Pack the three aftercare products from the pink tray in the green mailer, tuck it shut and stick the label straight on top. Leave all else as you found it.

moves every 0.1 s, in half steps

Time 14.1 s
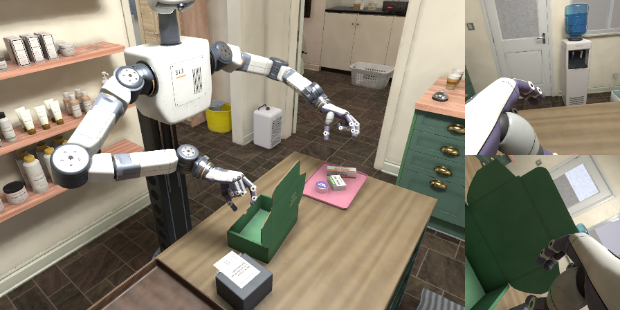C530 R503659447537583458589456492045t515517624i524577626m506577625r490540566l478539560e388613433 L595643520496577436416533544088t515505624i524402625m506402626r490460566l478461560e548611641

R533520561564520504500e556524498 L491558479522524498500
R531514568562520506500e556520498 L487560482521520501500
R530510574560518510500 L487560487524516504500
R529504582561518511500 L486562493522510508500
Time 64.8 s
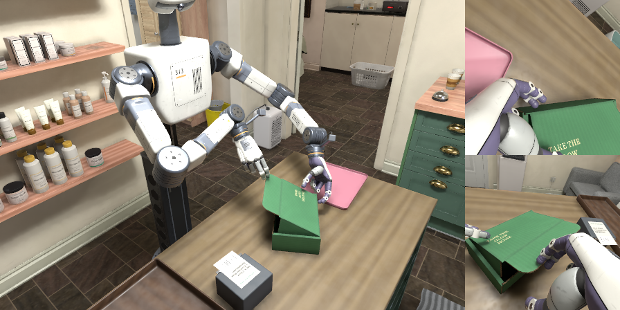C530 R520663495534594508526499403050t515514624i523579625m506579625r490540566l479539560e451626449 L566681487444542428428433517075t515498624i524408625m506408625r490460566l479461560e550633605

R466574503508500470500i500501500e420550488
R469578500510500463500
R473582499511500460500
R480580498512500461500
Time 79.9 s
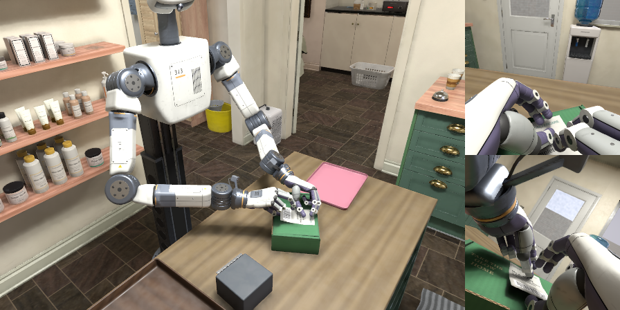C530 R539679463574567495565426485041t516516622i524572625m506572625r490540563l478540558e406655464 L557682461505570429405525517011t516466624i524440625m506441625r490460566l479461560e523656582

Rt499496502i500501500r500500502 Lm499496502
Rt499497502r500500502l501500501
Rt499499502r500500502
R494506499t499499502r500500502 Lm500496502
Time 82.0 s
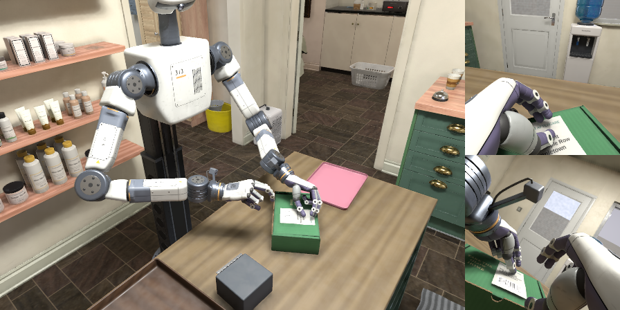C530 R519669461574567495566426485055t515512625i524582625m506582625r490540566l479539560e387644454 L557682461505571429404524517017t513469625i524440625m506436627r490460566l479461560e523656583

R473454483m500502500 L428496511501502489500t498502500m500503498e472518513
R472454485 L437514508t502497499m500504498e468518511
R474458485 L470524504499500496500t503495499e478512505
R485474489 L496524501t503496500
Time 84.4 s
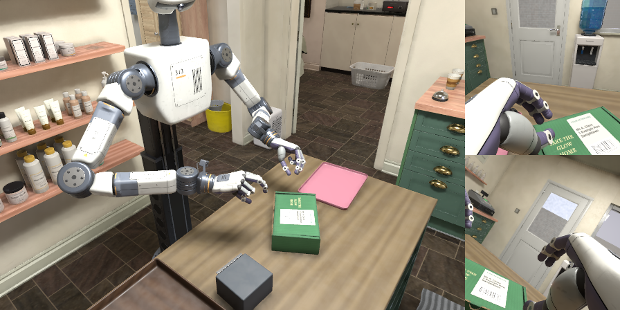C530 R513659457574567495566426485060t515509625i524584625m506584625r490540566l479539560e381634447 L549662498509571430406529518012t515467624i524440625m506439625r490460566l479461560e527651618

hold
L500500500
hold
hold
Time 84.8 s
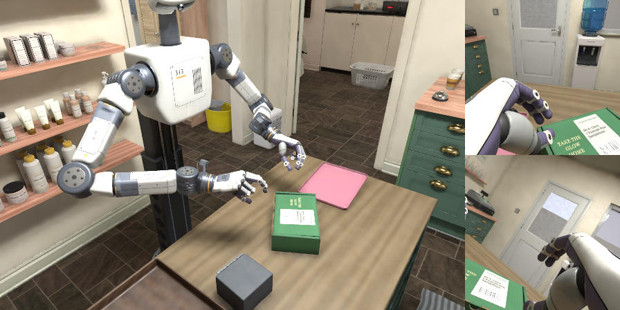C530 R513659457574567495566426485060t515509625i524584625m506584625r490540566l479539560e381634447 L550661500509571430406529518012t515467624i524440625m506439625r490460566l479461560e528650620

hold
L501500502
R500500503 L503502503
hold
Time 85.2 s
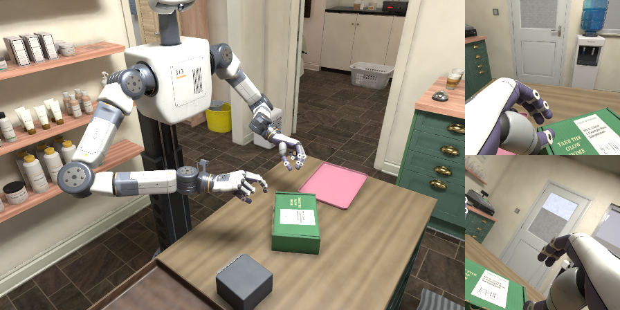C530 R513659458574567495566426485060t515509625i524584625m506584625r490540566l479539560e381634447 L550661500509571430406529518012t515467624i524440625m506439625r490460566l479461560e528650621

hold
hold
R488490492t500488500i500512500m500512500 L506492516t500513500i500487500m500487500
R476480481t500478498i500519500m500522500 L511484532t500525500i500476500m500477500
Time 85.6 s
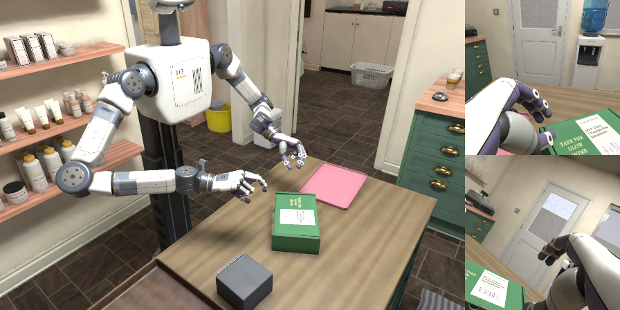C530 R512658457574567495566426485072t515504625i524591625m506590626r490540566l479539560e380634447 L551660503509571430406529518024t515472624i524434625m506434625r490460566l479461560e528649622

R470474476 L515478543t500534500i500467501m500467500
R469474479 L512478542t501532500i500468500m500465500
R471476477i500504499 L512478542t501522499
R474478478t500499500 L512482539t500513498i500489498e513462541
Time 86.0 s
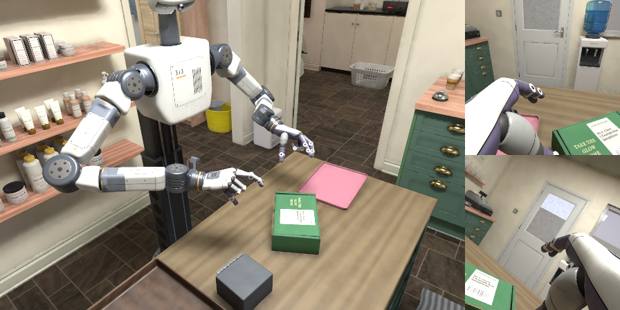C530 R505652452574567495566426485096t515488623i524605625m506606625r490540566l479539560e374627446 L553656511509571430406529518096t516508624i524397625m507395626r490460566l479461560e530644631

R483486486 L509488524i500496498
L505496509
Li500497499
hold
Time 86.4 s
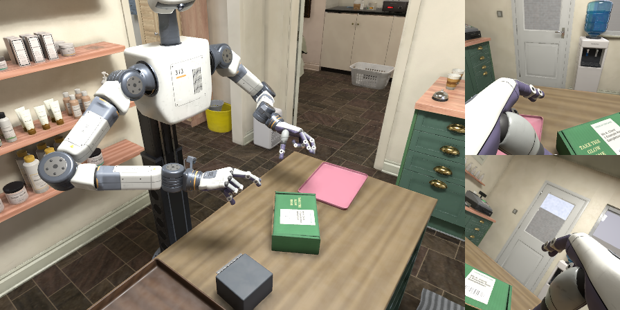C530 R504651451574567495566426485096t515487623i524606624m506606625r490540566l479539560e371625446 L554655513509571430406529518096t515512623i524397625m507394626r490460566l479461560e532640634

R500500500 L500500500
hold
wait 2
L499500498
hold
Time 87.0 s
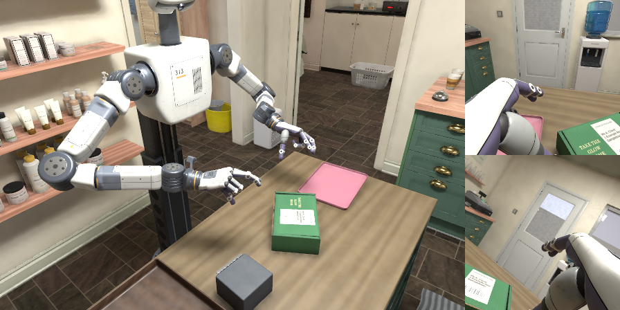C530 R504651451574567495566426485096t515487623i524606624m506606625r490540566l479539560e371625446 L554655513509571430406529518096t515512623i524394624m507394626r490460566l479461560e532640634

hold
hold
hold
hold
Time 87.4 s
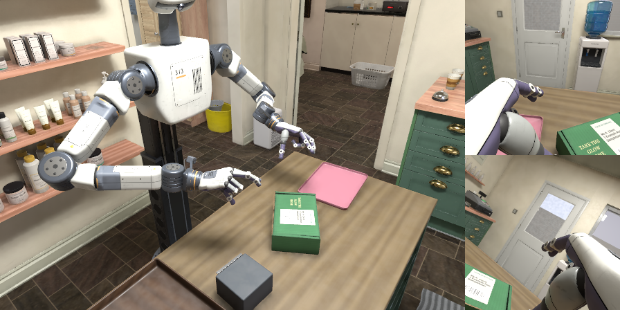C530 R504651451574567495566426485096t515487623i524606624m506606625r490540566l479539560e371625446 L554655513509571430406529518096t515512623i524394624m507394626r490460566l479461560e532640634

hold
hold
hold
hold
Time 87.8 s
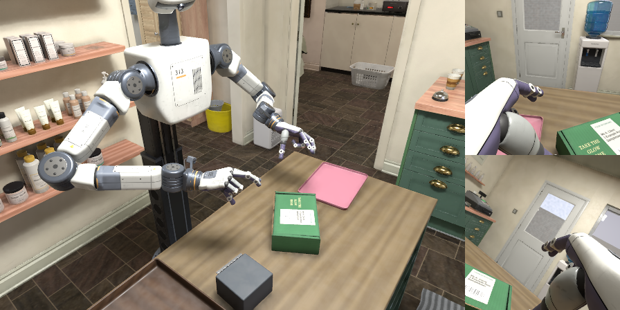C530 R504651451574567495566426485096t515487623i524606624m506606625r490540566l479539560e371625446 L554655513509571430406529518096t515512623i524394624m507394626r490460566l479461560e532640634

done
